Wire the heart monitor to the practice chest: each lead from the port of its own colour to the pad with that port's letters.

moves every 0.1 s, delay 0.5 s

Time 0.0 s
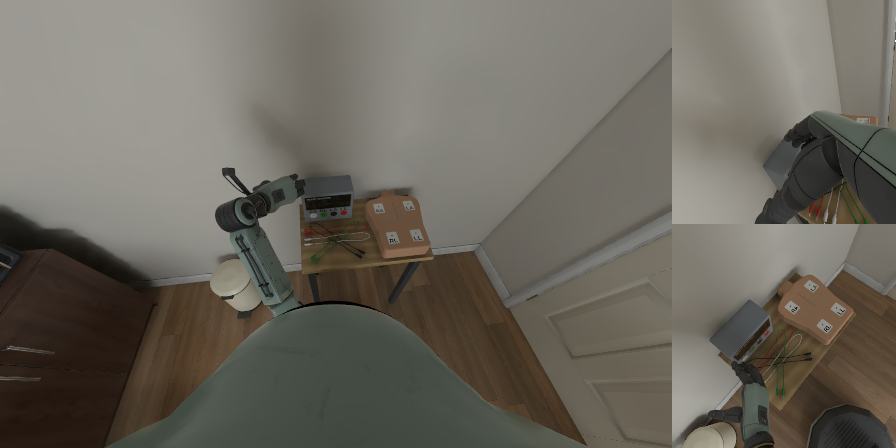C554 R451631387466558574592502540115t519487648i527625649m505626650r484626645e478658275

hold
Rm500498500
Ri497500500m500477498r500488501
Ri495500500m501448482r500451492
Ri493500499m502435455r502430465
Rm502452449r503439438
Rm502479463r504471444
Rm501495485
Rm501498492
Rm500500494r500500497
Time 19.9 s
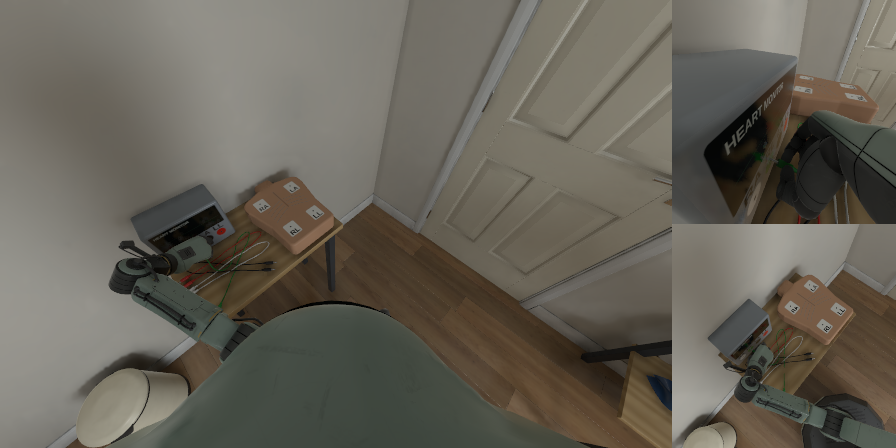C554 R377677349469588536575499566000t517545627i525566631m508555575r486551567e449649267

hold
R497500502
hold
Ri505480485
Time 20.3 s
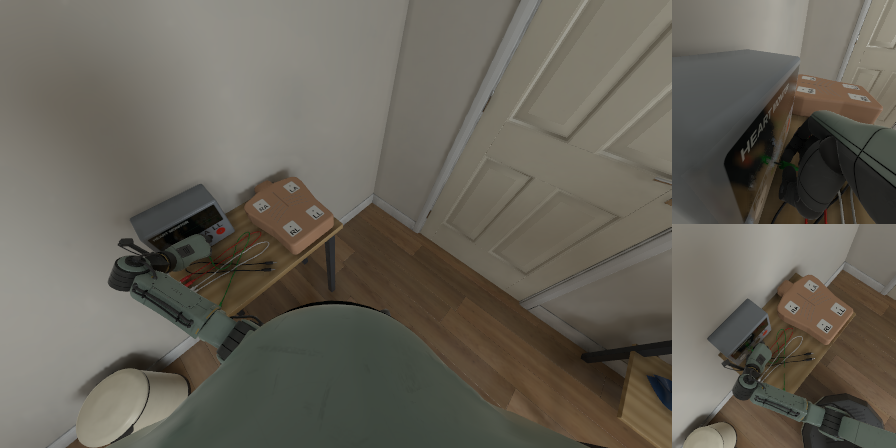C554 R375677351469588536575500566000t514546626i525566630m508555575r486551567e447648268

hold
R498500502
hold
hold
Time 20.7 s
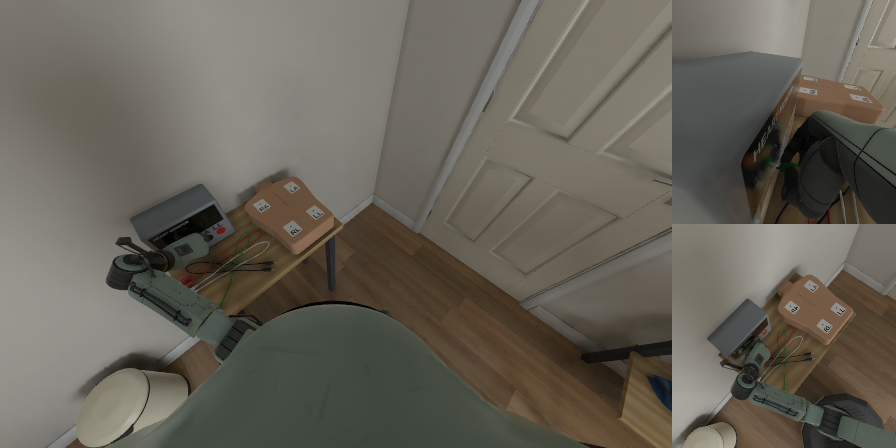C554 R374677351468588536575500566000t511546626i525564630m508555575r486551567e446648269

hold
hold
Rt516522487
hold
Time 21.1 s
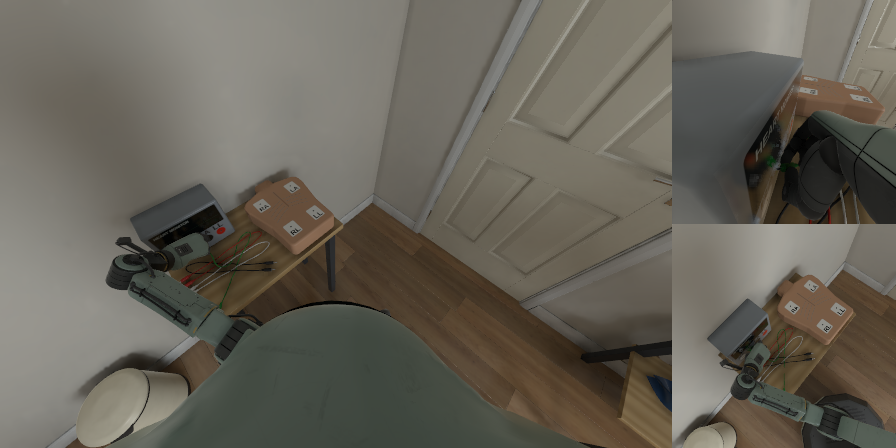C554 R374677351468588536575500566000t511546626i525564630m508555575r486551567e446647269

hold
R500500500
R502500498
R505501495
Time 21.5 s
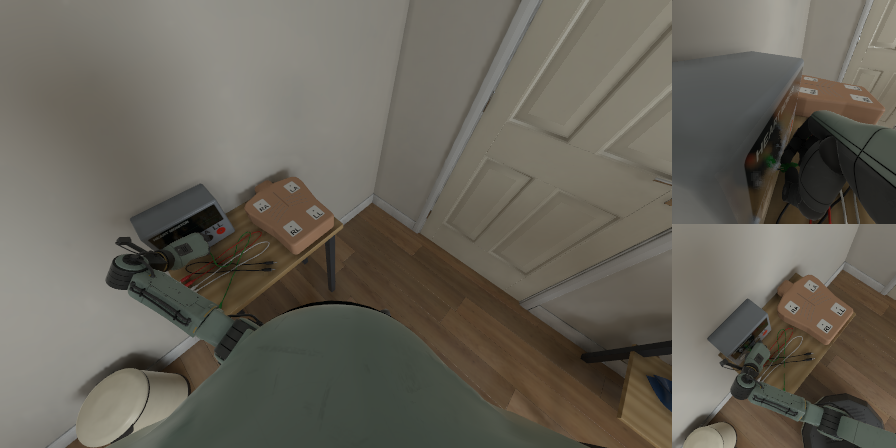C554 R374677351469588536575500566000t511546626i525564630m508555575r486551567e446647269

R508500492t516521488i504481487
R510500490t515518490i504484489m500500499r500501499
R510500490t514514493i502488492m500500498r500501498
R508500492t512511495i502491494
R506500494t508511494i501490493m501500500
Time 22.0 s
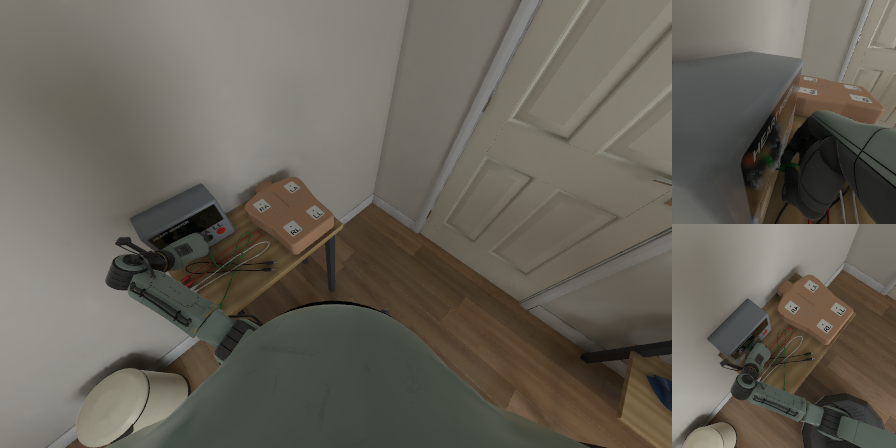C554 R375677351468588536575500566000t512546626i525564630m508555575r486551567e447648268

R503500496i499489493m500500501r500500501
R501500498
R501500499t504512494i500489494m500500501
Ri498489493
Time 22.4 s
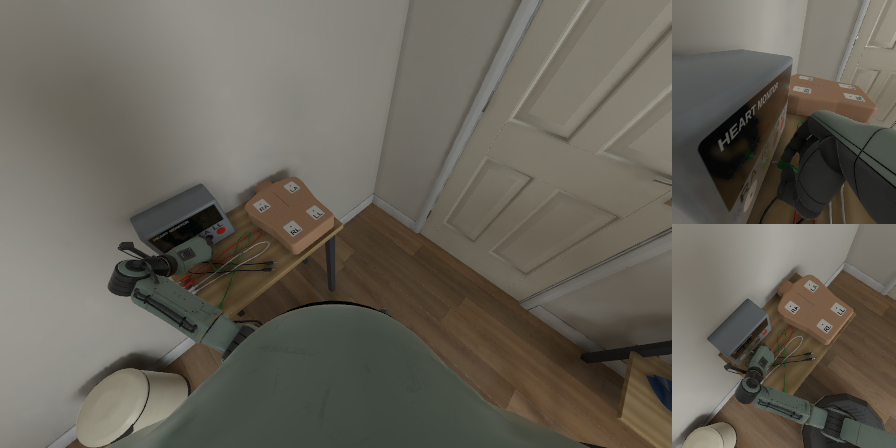C554 R379677347469588536575500566000t518544628i526566631m508555574r486552566e451651266

hold
Ri502490494
hold
hold
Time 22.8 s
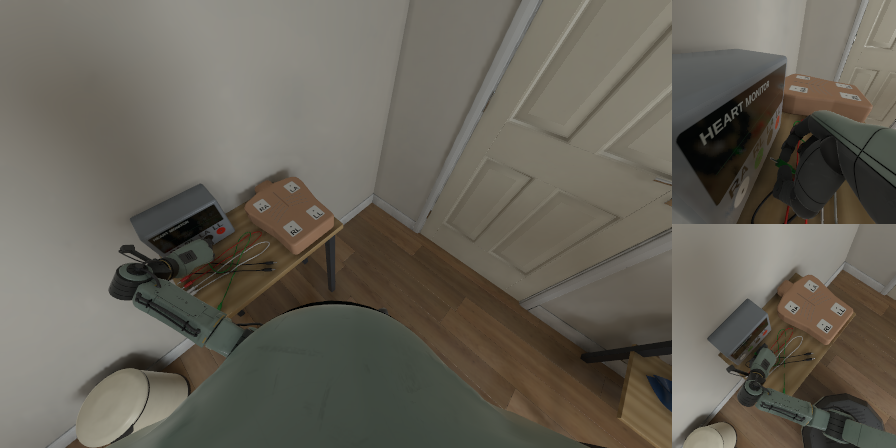C554 R380677345469588536575500566000t522544628i529566631m508555574r486552566e452652265

hold
R500500500497500498500
R501500500494500495500
R501501500491500492500t502513494
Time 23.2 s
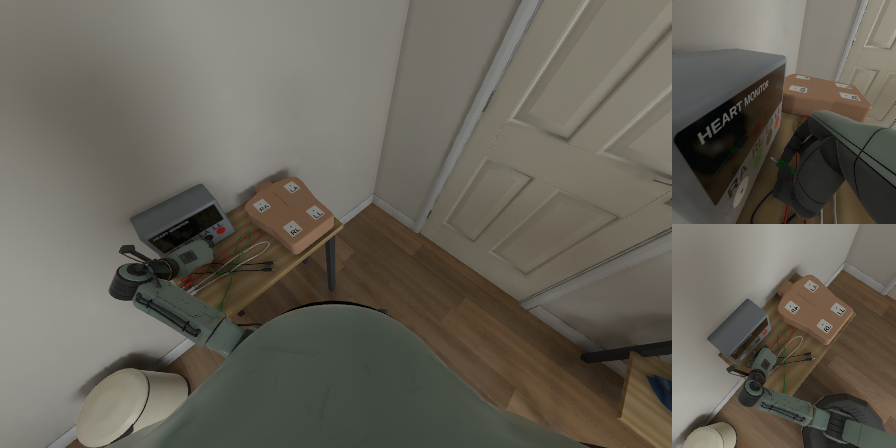C554 R381677345469588536575500566000t521543628i525566631m509555575r486552567e452652264

R501502500489500490500
R501500500489500491500t503514493i503488493r500499501
R501500500490499493500t503512494i502489494
R501500500493499494500
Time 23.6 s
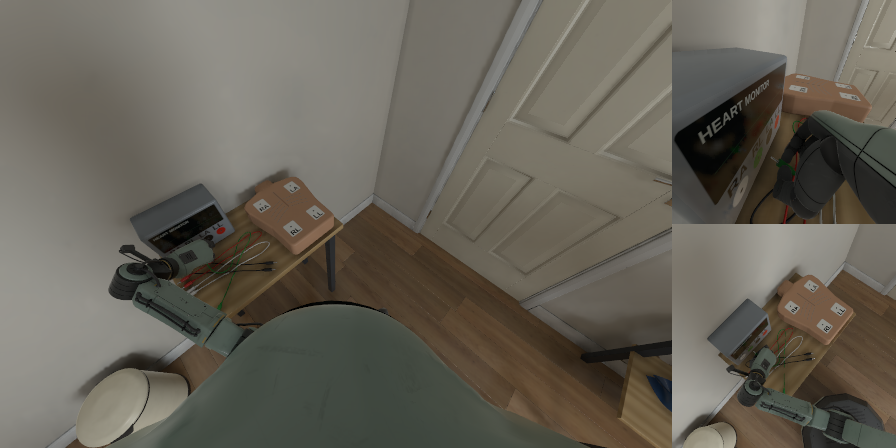C554 R381677344470589535575500566000t521543628i525566631m509555575r486552567e452652265

R501500499495500495500
R501500500497500497500
R501501500498500499500
R500500500
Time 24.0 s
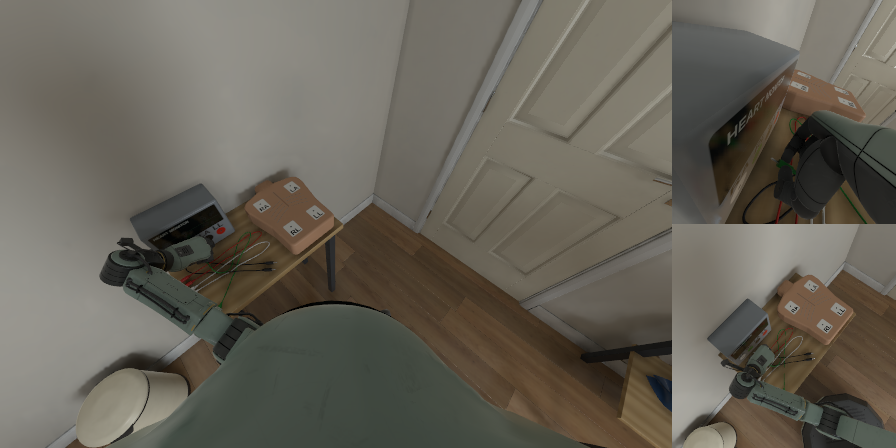C554 R382678344482596521575500566000t520544628i525567631m509555575r486552567e445646270

hold
hold
hold
R498499504
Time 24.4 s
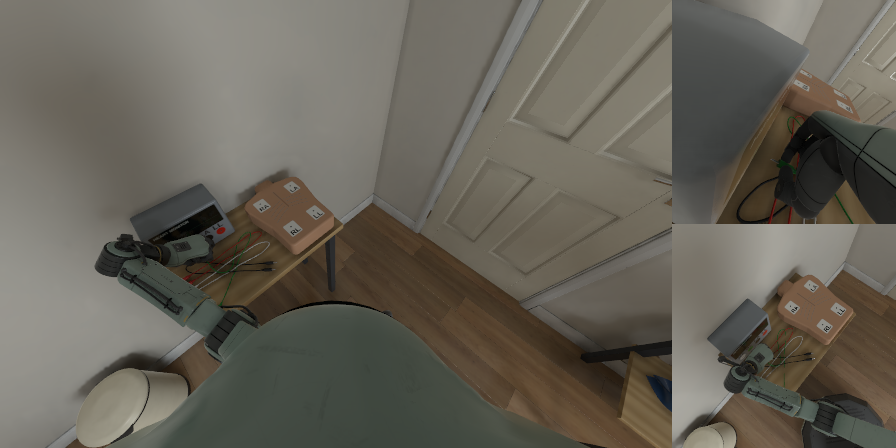C554 R382678343489599512575500567000t519544628i525567631m509555575r486551567e442643273

R495499507t502511494
R493499508
R493499508
R494499506
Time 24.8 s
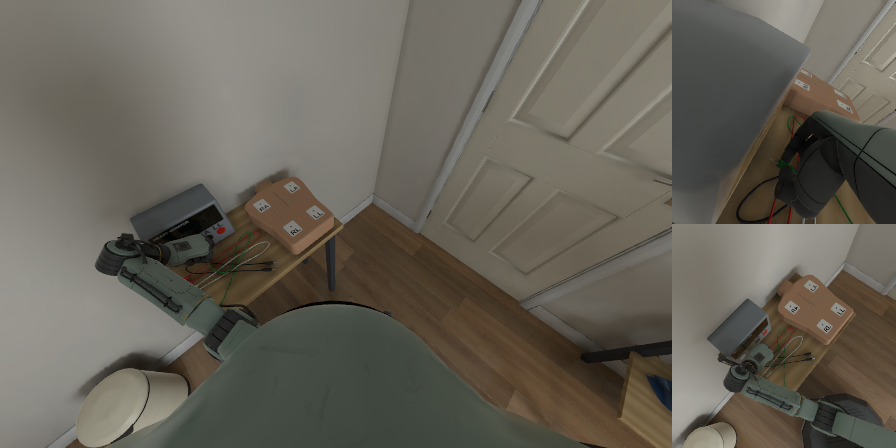C554 R382678343489599511575501567000t519544628i525567631m509555575r486551567e442642273

R496500504
R497500503
R497500503
R497499503
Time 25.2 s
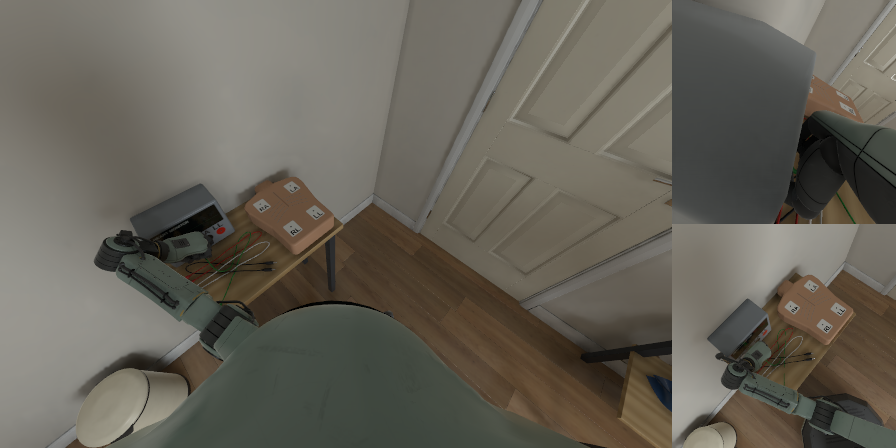C554 R380678346489599511575501567000t518544628i525567631m509555575r486551567e440640275

R497498503
Rt504514493i503486492
R497499502t505516491i504484489m500499501
Rt505518490i504482488
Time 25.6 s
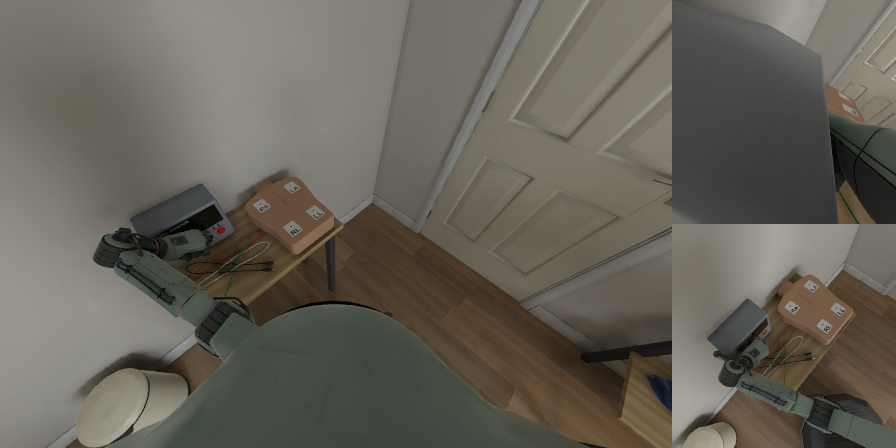C554 R378678348489599511575501567000t518544628i525567631m509555575r486551567e438638276

Rt506520488i504479486
Rt507524485i505476482
R499499499i505476483
R502500497i504478484
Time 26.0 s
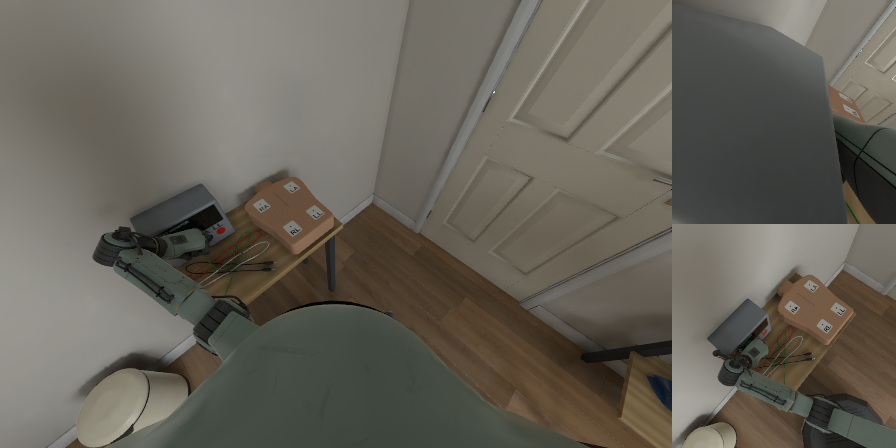C554 R377678349489599511575501566000t517544627i525567631m509555575r486551567e437637277

R505500495t509522487i504479485
R506499494t508518490i503483488m500501498r500501499
R505500494501500501500t507514492i502486491r500501498
R504502496503500501500t507510495i502490494
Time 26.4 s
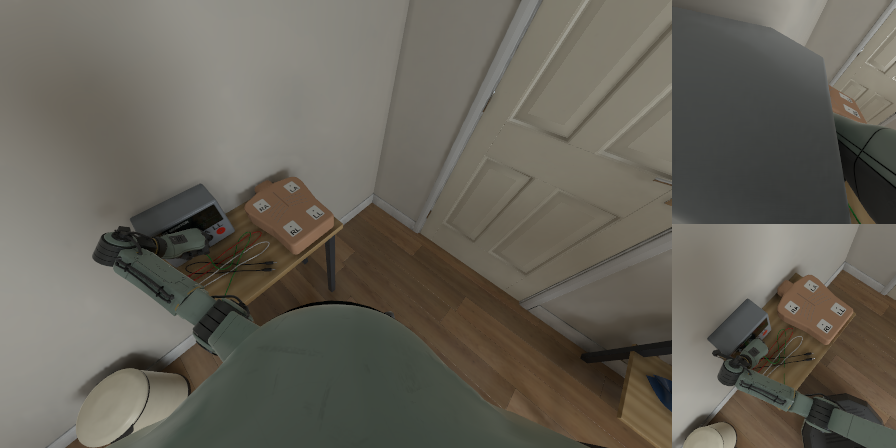C554 R377677349489599511575501567000t515545627i526565631m509554576r486551567e437637277

R504502497503500502500t506510495
R504501497503500502500i500491495m500500501r500500501
R504501497503500502500
R502501498
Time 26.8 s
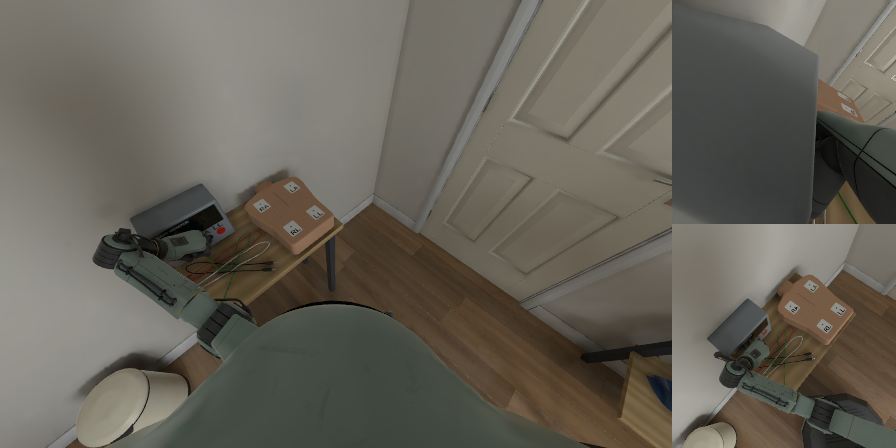C554 R379677347489599512575501567000t515545627i525566631m509554575r486552567e439639276

R501501499501501501500
hold
hold
hold
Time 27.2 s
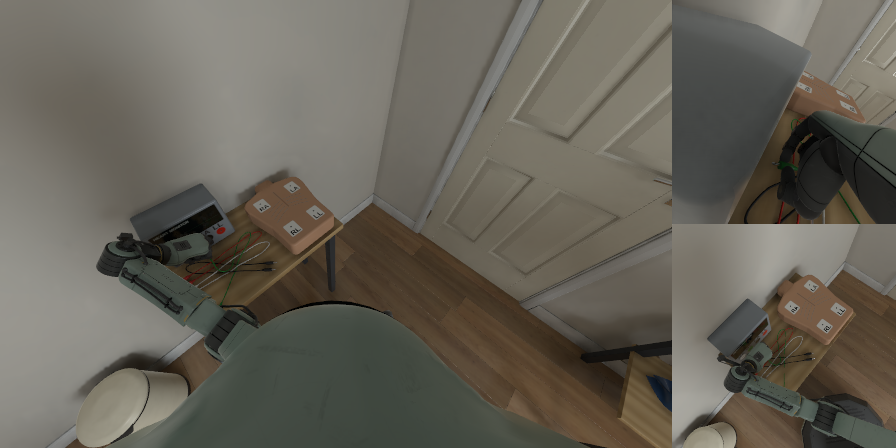C554 R381678345486598516575500567000t516544627i527566631m509555574r486552566e442643273

hold
R503498497500494501500
R507496495500487501500
R514496491500482502500
R519496488500479502500t506514492i501488492m500499501
R524498484500477502500t506517490i501485490
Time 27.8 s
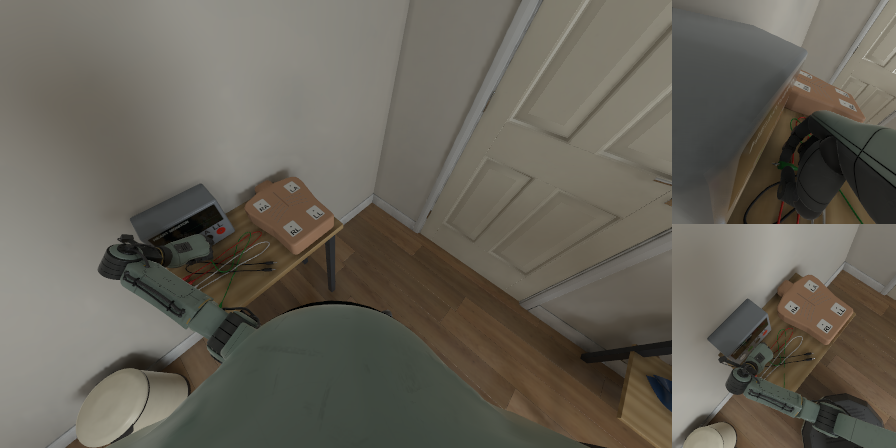C554 R381678345485597518575500566000t516544627i527566631m509555575r486552567e443644272

R527500481500477502500t506519489i499484490
R532502479500476502500t507521487i496484490
R535504477499475503500t509523485i502479485
R535506476499474503500
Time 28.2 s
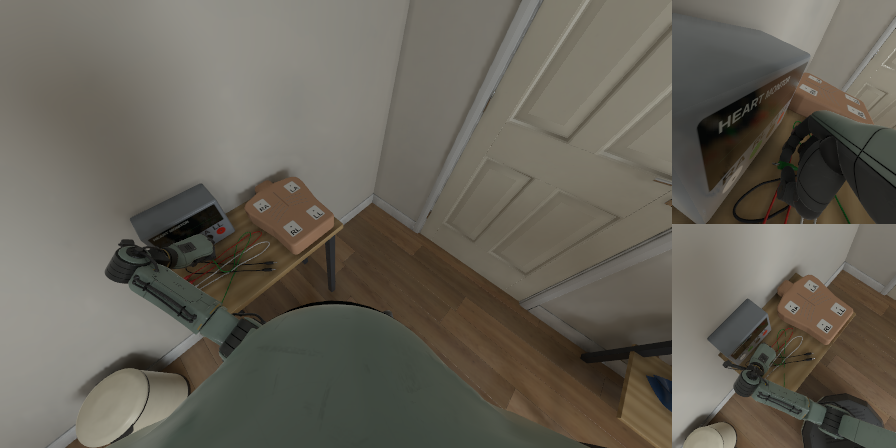C554 R384677343480597515563501578000t516544627i527566631m509555575r486552567e451650268

R535508477500473502500t510523485
R532509480500474502500
R528510482499474502500
R521510486499476502500
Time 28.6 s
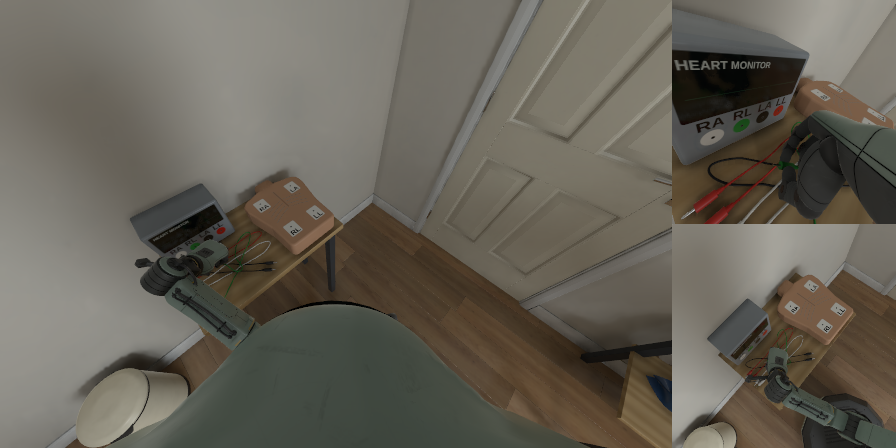C554 R396677334474596506530502595000t515546627i526566631m509554576r486552567e471661260

R514510491499479502500
R508509495499483502500
R504506498500487501500
R502507500500491501500
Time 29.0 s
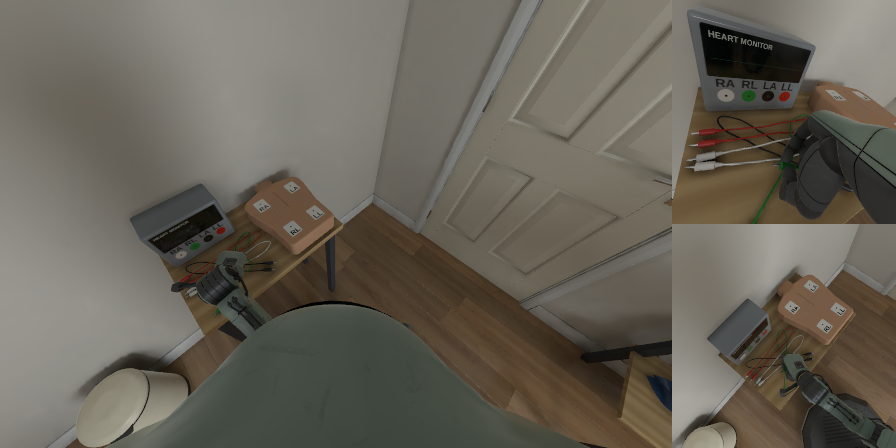C554 R411680323470595494490503599000t514546627i525566631m509554576r486552567e492666248

R501509500
R501508500
R500506500t511521486i504480486
Rt506511494i502489494
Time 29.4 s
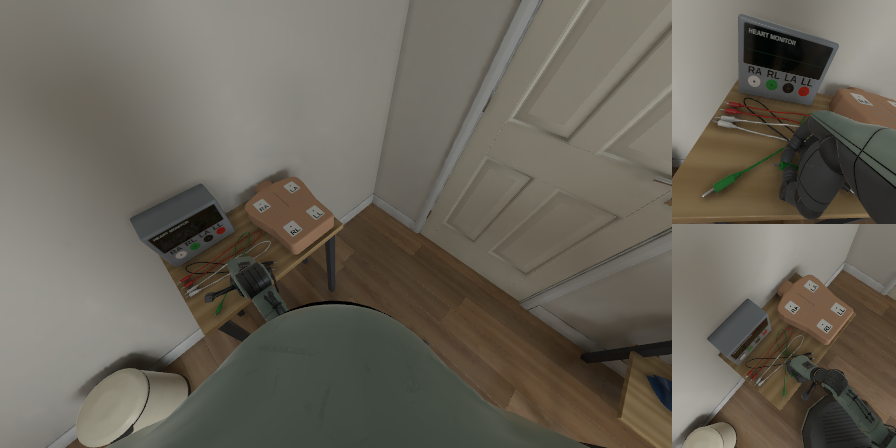C554 R418684318471594483458503591000t514546627i525566631m509554576r486552567e500667241

Rt500501500i500499500
Rt499500500i500501500
Rt500500499
Rt501500499i500501499
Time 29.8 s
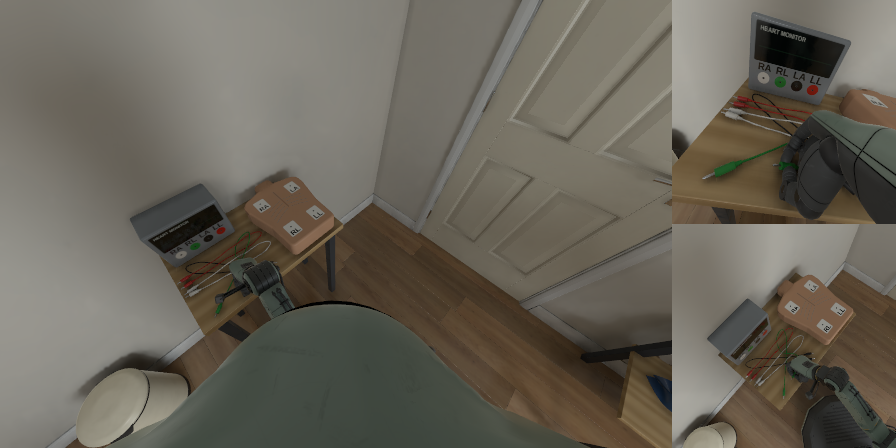C554 R418687318471594481451503587000t514546627i525565631m509554576r486552567e500667241

Rt501499500i500501500
R500500500t501495500i499505500m500500501r500500501
Rt505494501i498507500m500499506r500498505
Rt507495501m499499507r500496508
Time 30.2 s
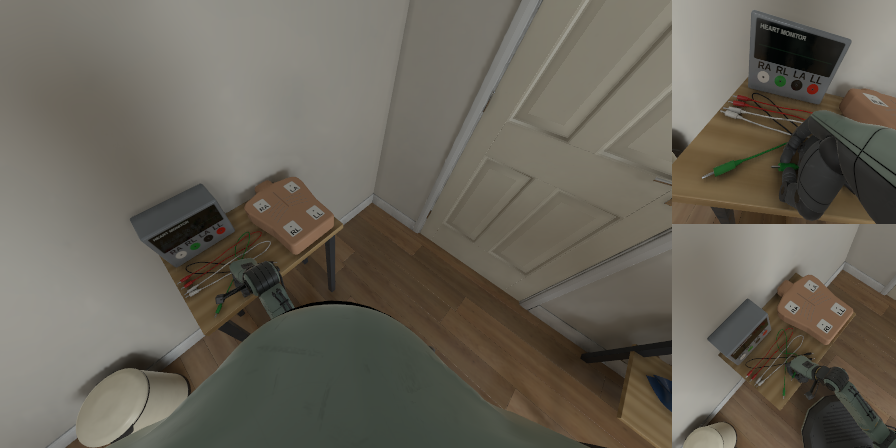C554 R418688318471594481451503587000t513544628i525566631m509554576r486552567e500667240

Rt506499501i499502500m499500507r500497508
Rt504501501m499500507r500498507
R500500500500499500500m500500503r500500505
R501500501499497501500m500500503
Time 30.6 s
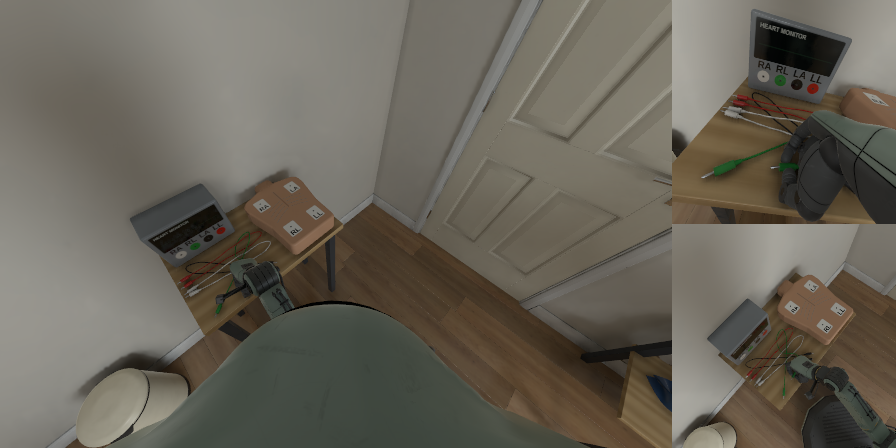C554 R418688318471594481451503587000t514542627i525569631m509554576r486552567e501667240

R501500503497493503500m500500503r500500502
R502501504496490505500
R502501504496489506500
R502500503496489506500m500500501
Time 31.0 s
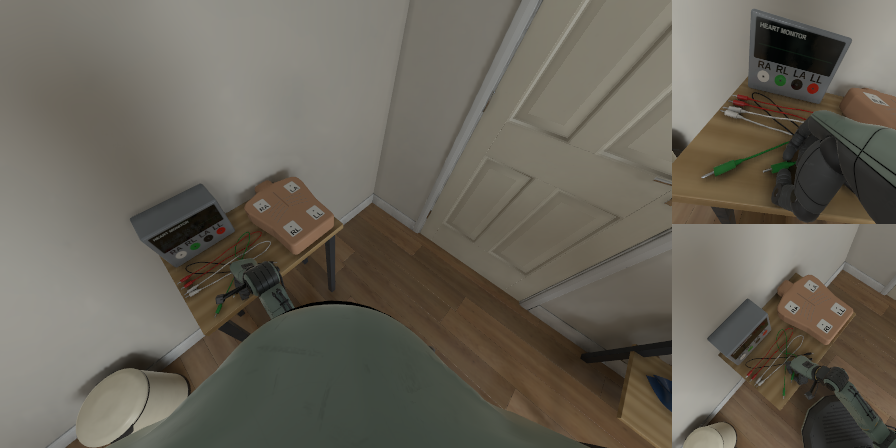C554 R418688318471594481451503587006t521538628i524574631m508553584r486549576e501667240

R502500503496490505500
R501501502497493503500
R500501501498496501500
hold
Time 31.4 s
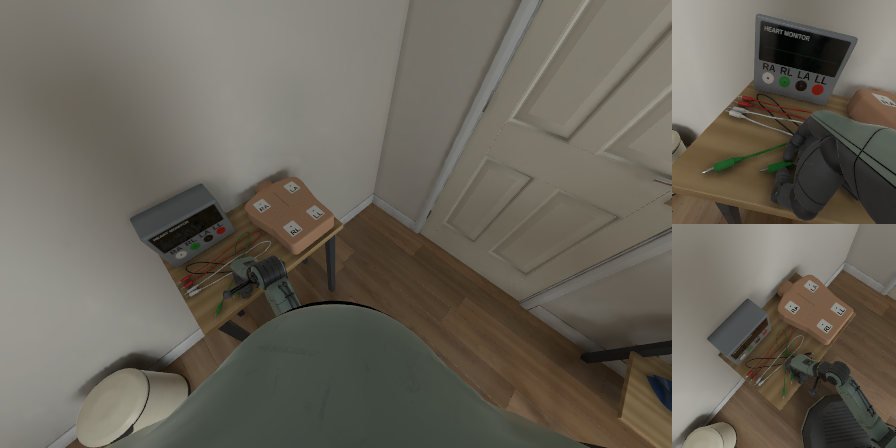C554 R419688319470592474443504582005t522539629i524574631m508552589r486548580e499667243

R500501500
hold
hold
R499501499500494500500
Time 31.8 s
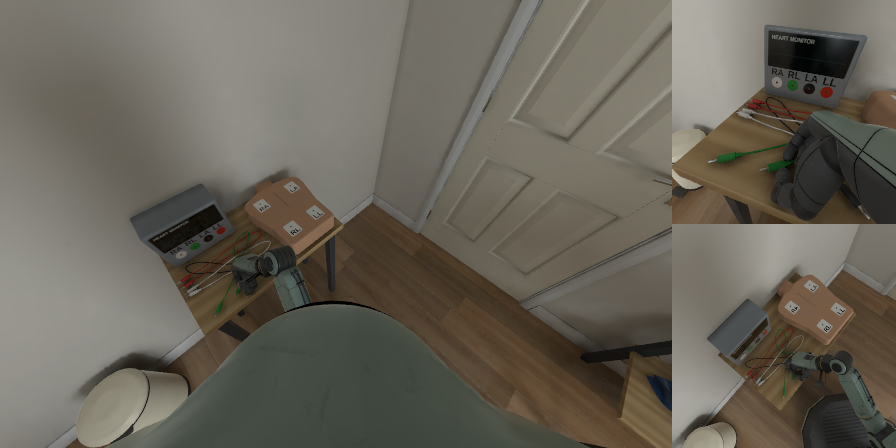C554 R419688319467588465431503572005t522539629i524574631m508552589r486548579e497666247

R498501499499487500500
R497502499499484500500
R497502498499483500500r501501501
R497501497499482500500
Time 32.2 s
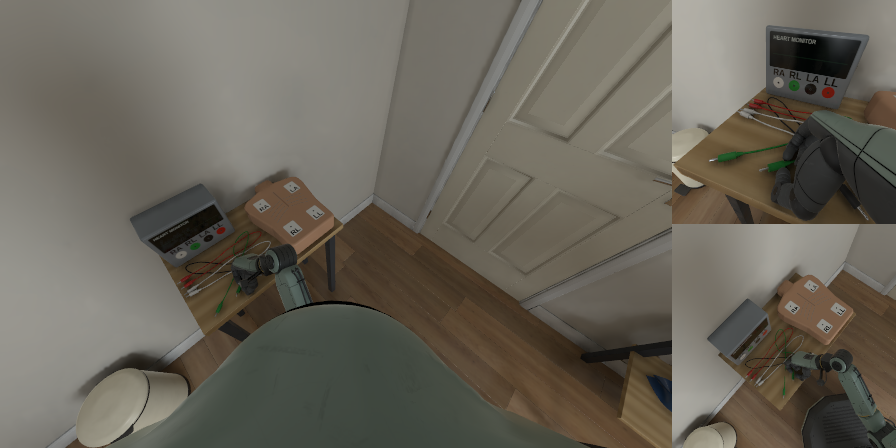C554 R419688320468588464430503571005t522539629i524574631m508552589r486548579e497666248

R497501498499482500500
R498502498499486500500
R498502498499491500500r499500501
R498502498498495499500
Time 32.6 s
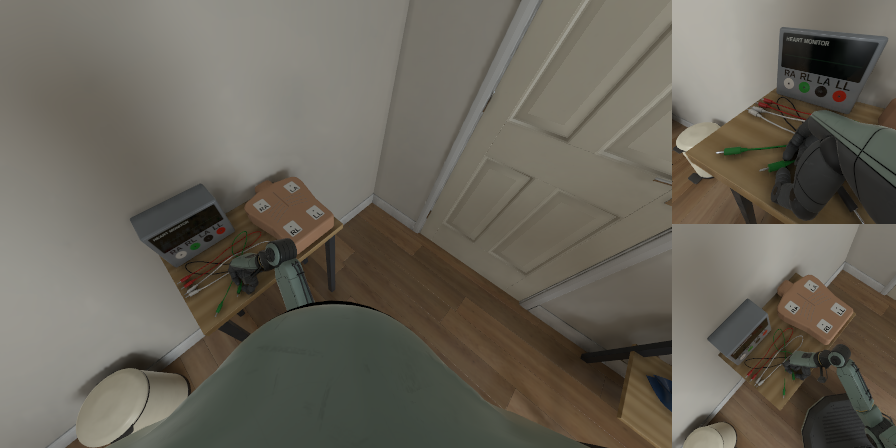C554 R419688319474588460420503560005t522539629i524574631m508552589r486548579e494666253

R499502499498497499500
hold
hold
Rr500501500
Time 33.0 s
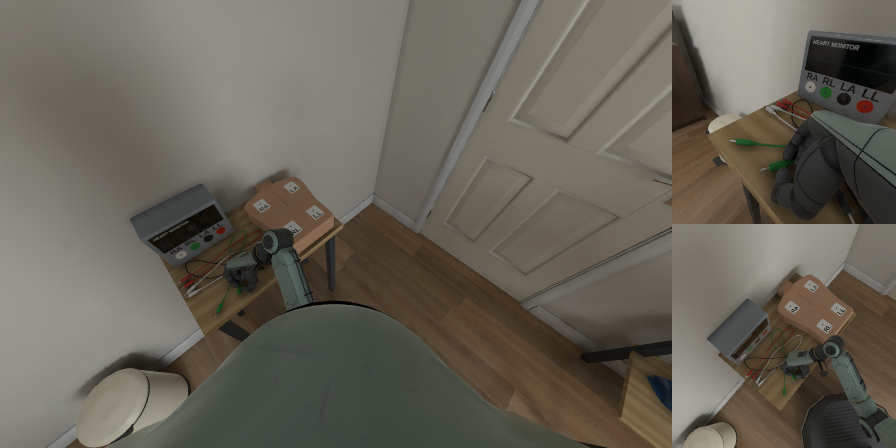C554 R419688318484588455408502538005t522539629i524574631m508552589r488549580e491664261

hold
R499502499500499499500
R500502497503496498500
R500502495506494497500
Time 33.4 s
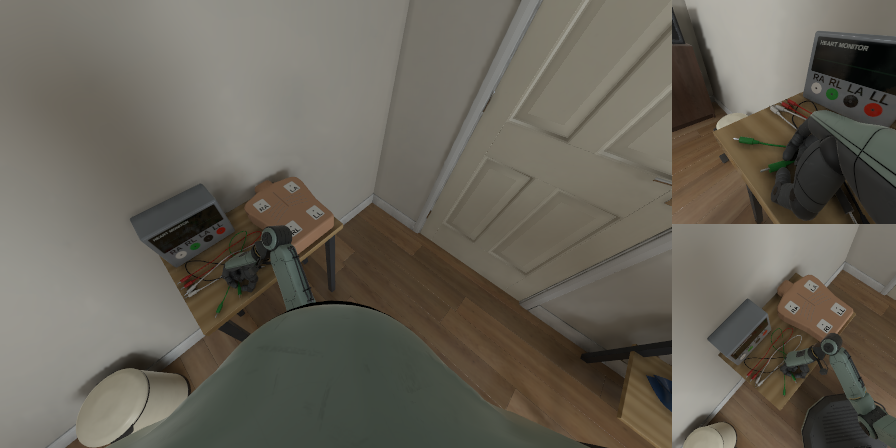C554 R418688318486587453406503533005t522539629i524574631m508552589r487548580e490664263

R499502494507493497500
R499502495506493497500
R500502497504495498500
R500502498502497499500t500502500i500497500r500499500
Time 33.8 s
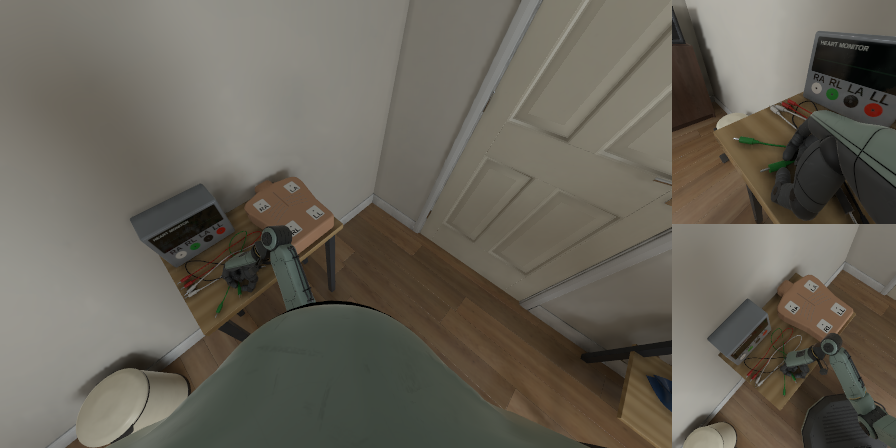C554 R418688318487588454406503533005t522539629i524574631m508552589r487549580e490664263

R499502499t500504500i500495500
R497502499
R496502500t500504500i500501500
R497502500t501506497i501494497m500500499r500500499
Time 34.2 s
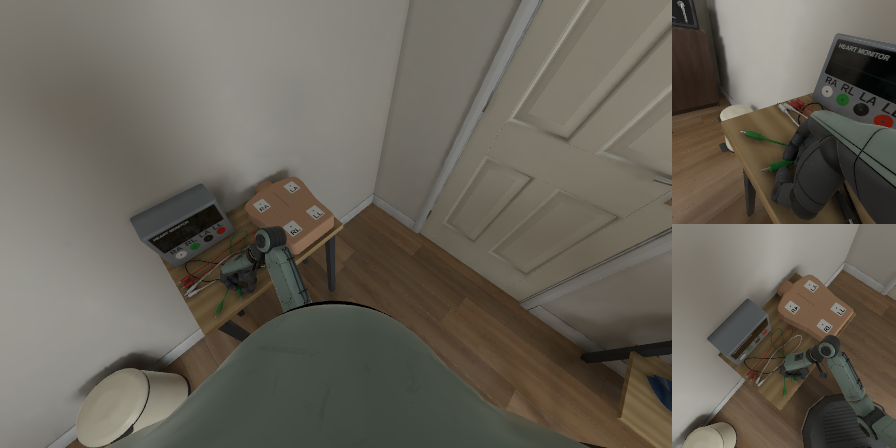C554 R419688316494592462403503524004t522539629i524573630m508552589r487549580e489664263

Rt502515492i503485492m500500497r500500497
R499499500t504522486i505477486m500500496r500500496
R500495500t503521488i504480488m500500496r500500496
R500489500t503518490i503484491m500500496r500500496
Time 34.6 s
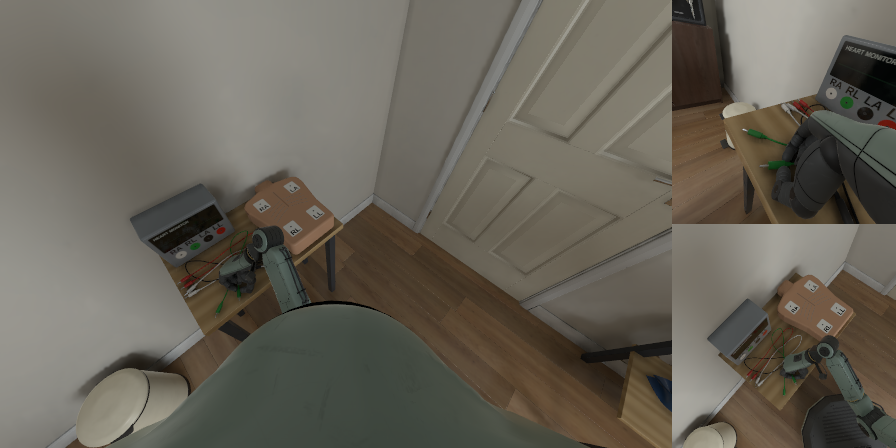C554 R418688316496593464402504521000t522542629i524570630m508552589r487548580e489664263

R500481500t503513494i502488494m500500496
R500480500t503509496i501491496m500500496r500500497
R500489500t503507497i500493497m500500496r500501497
Rt503507497m500500496r500501497
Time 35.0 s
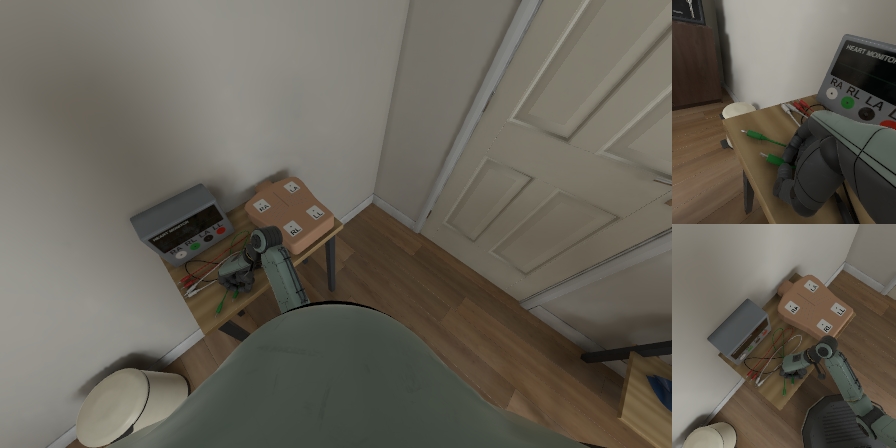C554 R417688316496593464402504521000t522546627i525565628m508552586r487548577e488664263

Rt503504498i501496498m500501498r500501498
Rm500501500r500502499
R497500500t502505498i501495498m500501502r500501501
R488501499501501500500
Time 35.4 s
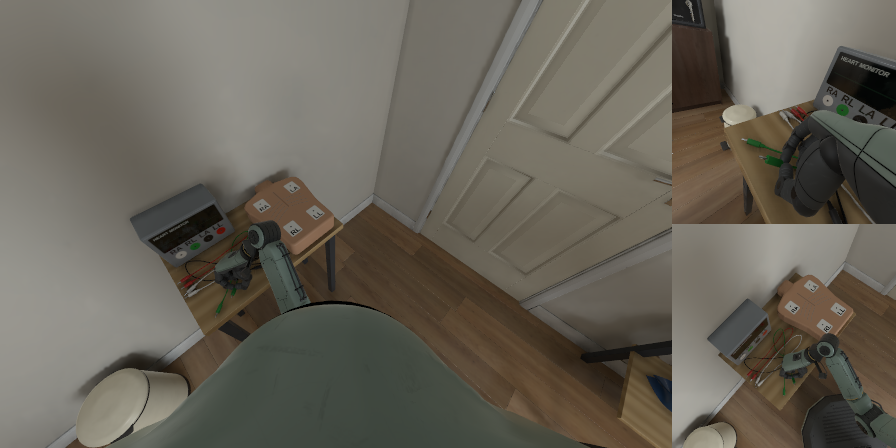C554 R417682316496593464402504521000t520547627i527565629m508552582r487548573e487663265

R477502498502503499500t502507497i501494497m500500501
R466505496502504499500
R463509496503504500500t502508496i501493496r500500499
R470511497503504500500t502509496i501492496
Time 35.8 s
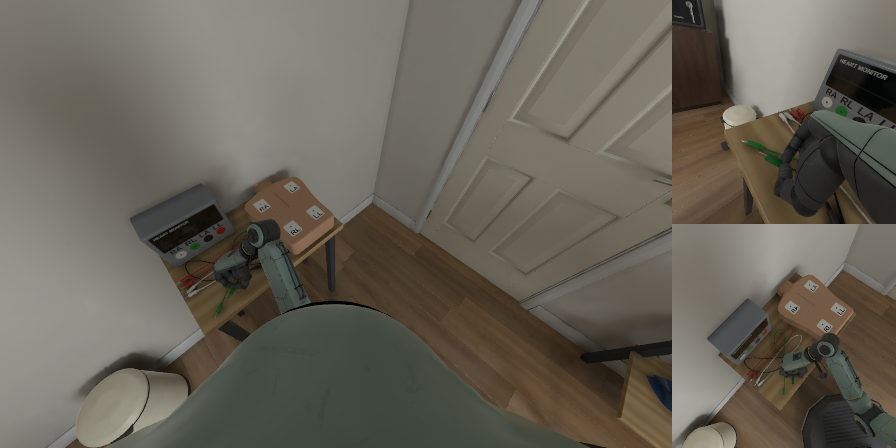C554 R417681316496593464402504521000t521546628i525565630m508553578r487550570e487663266

R480510498502504500500r499500500
R489509499502503501500t502510495i502491495m500500501r500500501
R496507499t502511495i502490495
R499504500t502511494i502489494m500499500
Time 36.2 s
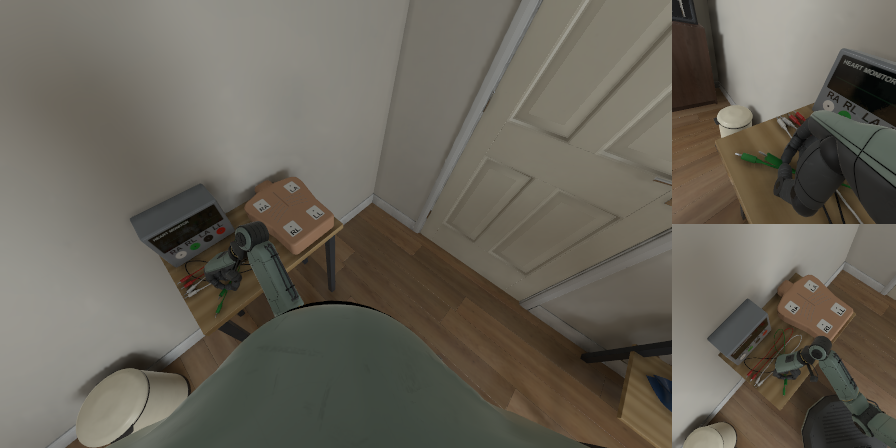C554 R408682315496594465403505525000t522546628i525565630m508553580r487550571e484662266

Rt502512494m500500498r500501498
Rm500500497r500501497
Rm500501497
hold
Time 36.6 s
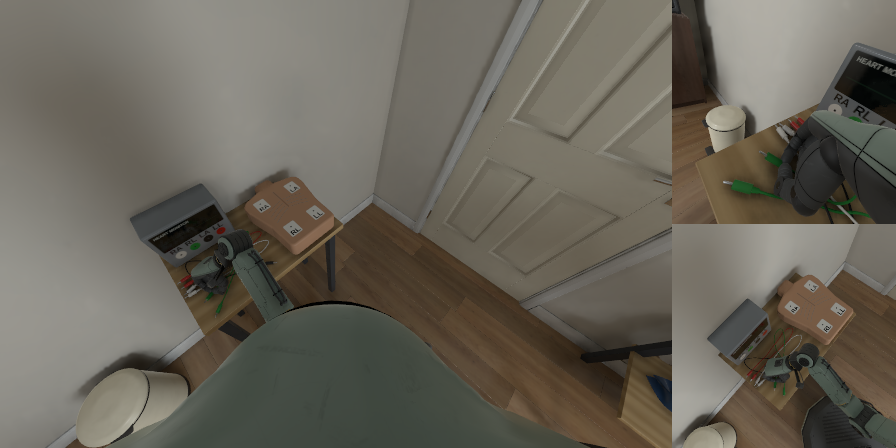C554 R398687314495595469405504530000t521546628i525565630m508553580r486550571e481662265

R500499500t502505496i501496496m500500502r500499503
Rt501497499i499504499m500499504r500497508
R500499500t501493500i499508500m500500508r500498509
R500498500t501492501i499509501m500500506r500499508
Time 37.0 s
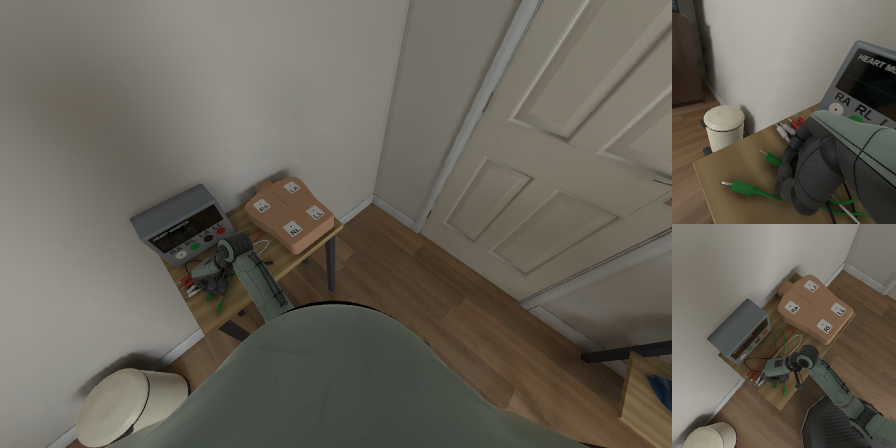C554 R397688314494595469405504530000t521547628i525565631m508553579r486551570e482662264

Rt500495501i499506501
R501498501i500502500m500500503
R501497502
R500494502m500500503
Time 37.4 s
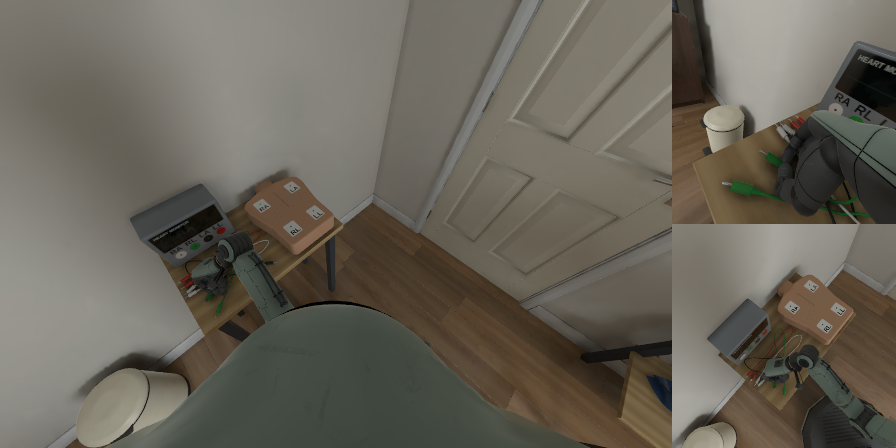C554 R397687314494595469405503530000t522546628i525566630m508553579r487550572e482662264

R500490503
R501489503499500500500m500500502
R501490502496498502500
R500492501493495503500
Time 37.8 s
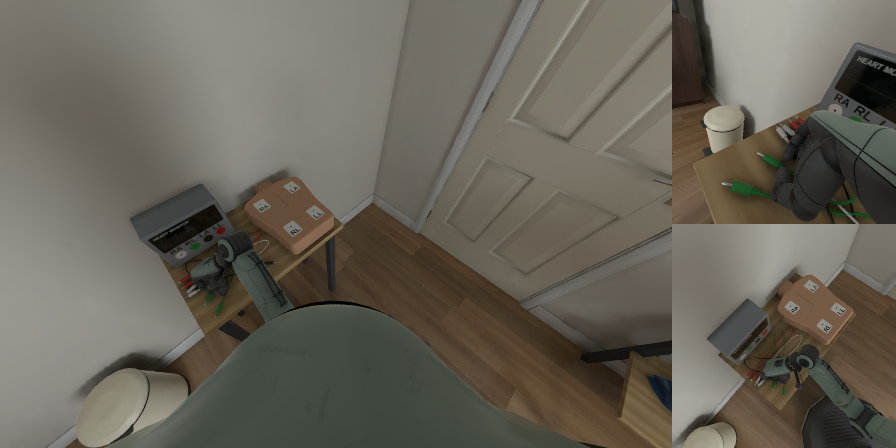C554 R398687315494595469405504530005t522539628i524574631m508553586r487549580e482662264

R499494500492494504500
R499495498492494504500
R500496498493495503500
R500496499495497502500
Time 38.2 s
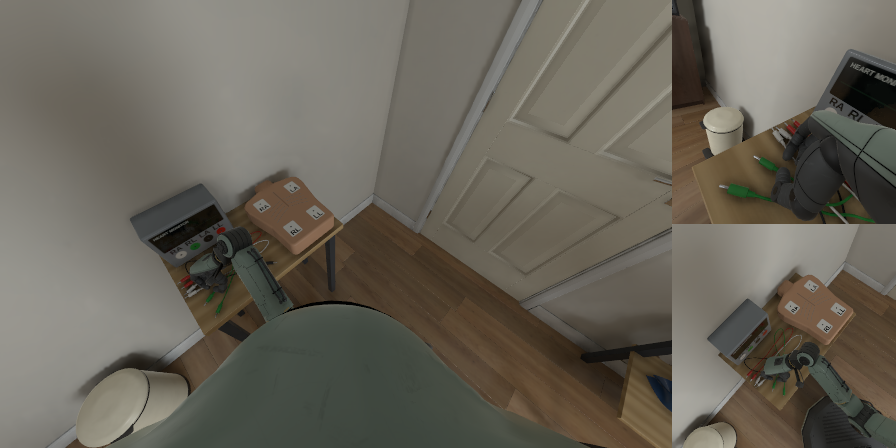C554 R398683316494595469405504530005t522539628i524574630m508553588r487549580e480662266

R500498499497498501500
hold
hold
R500499500
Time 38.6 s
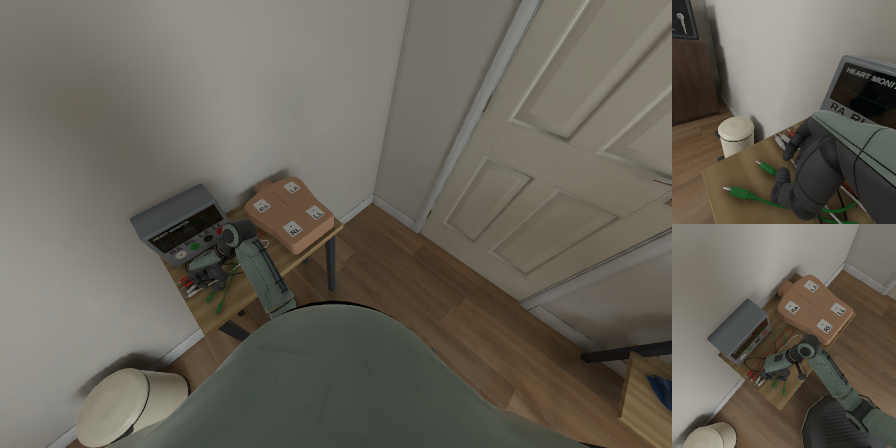C554 R397680315492590458402501522005t522539628i524574630m508553589r487549580e479660271

hold
hold
R499504495499506500500
R499508491499512501500
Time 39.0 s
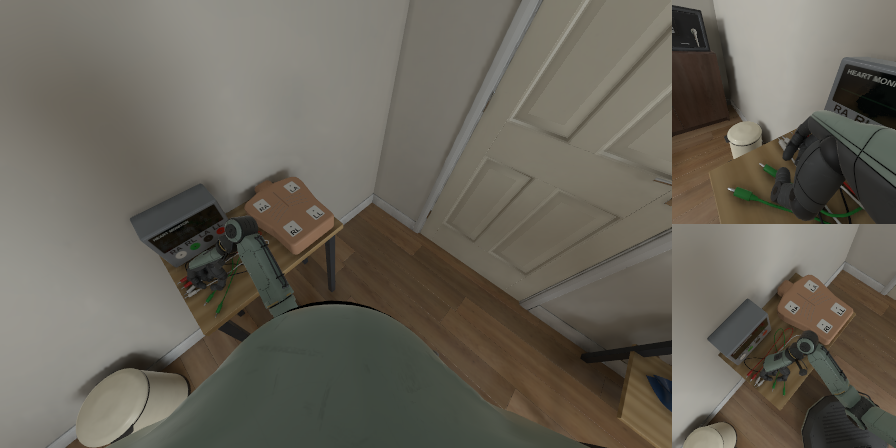C554 R397679314492588453402500518005t522539628i524574630m508553589r487549580e478659273

R499509489499514501500
R499509490500513500500
R500512494500508499500
R500514497499502498500
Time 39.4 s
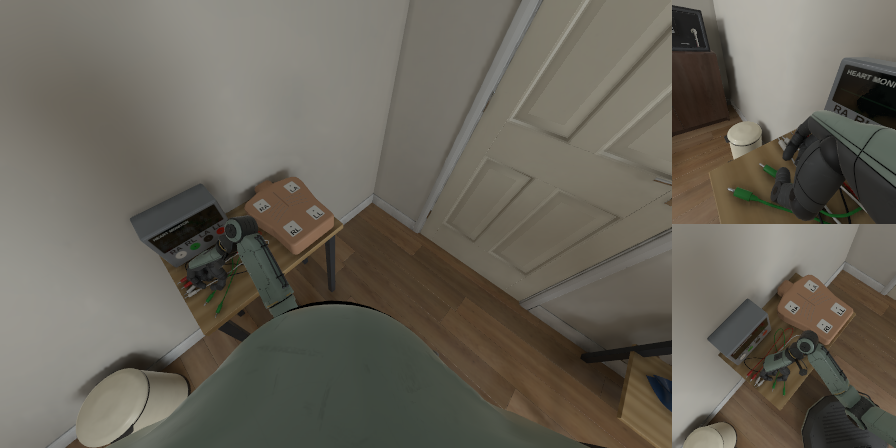C554 R397679314491588453402500519005t522539628i524574630m508553589r487549580e478659273

R501513499499500498500
R501510500499500498500t500501500i500498500
R500505501t500504500i500495500
R499503501
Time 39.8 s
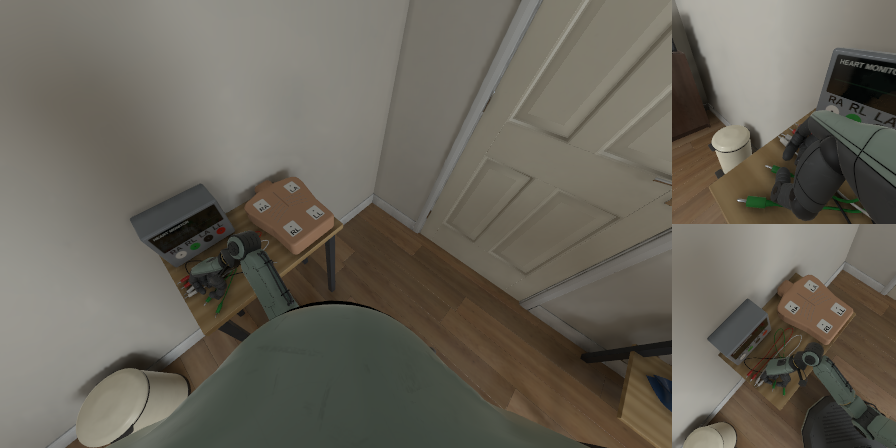C554 R396683310482587455407500538005t522539628i524574630m508553589r487549580e484663264

R497503501t500504500i500495500
R497502501t500503500i501495500
Rt500499500i500499500
R499500500t501509496i502490495m500500498r500500498
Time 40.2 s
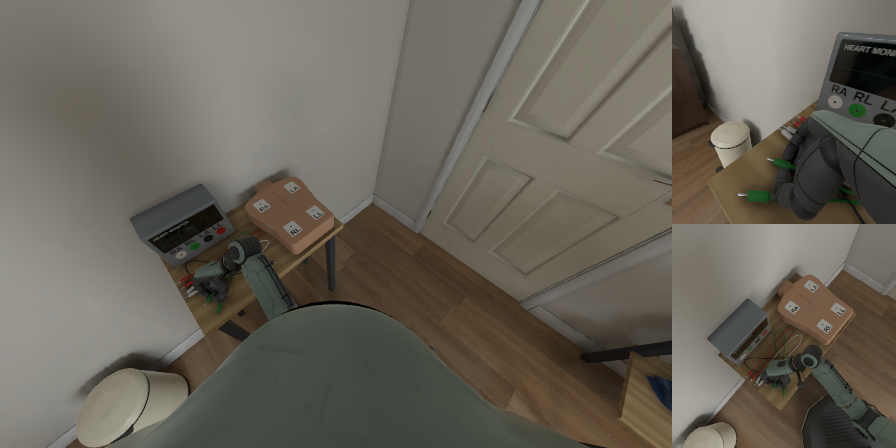C554 R397688310484587454408503539004t522540628i524573631m508553589r487549580e484663262

R499497500t503519489i504482488m500500496r500500496
R499492500t504524486i505478485
R500484500t503523487m500500496r500500496
R500479500t502519490i504482489m500500496r500500497
